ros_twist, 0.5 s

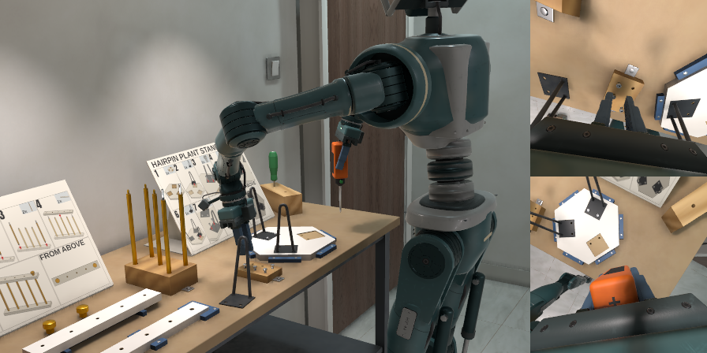R 384 -170 214, 24 20 -95, 65 -76 1, 42. L 423 255 73, -20 -4 -98, 14 -99 1, 22. Base. Camera -540 1491 647, 57 -79 -24, -82 -58 -4

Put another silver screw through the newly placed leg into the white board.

right_twist: {linear: {x: 0.000, y: 0.000, z: 0.000}, angular: {x: 0.00, y: 0.00, z: 0.00}}
right_gripper: {position: 0.032}
left_twist: {linear: {x: 0.001, y: 0.003, z: -0.032}, angular: {x: -0.01, y: 0.01, z: -0.06}}
left_gripper: {position: 0.022}
cmd_vel: {linear: {x: 0.000, y: 0.000}, angular: {z: 0.000}}
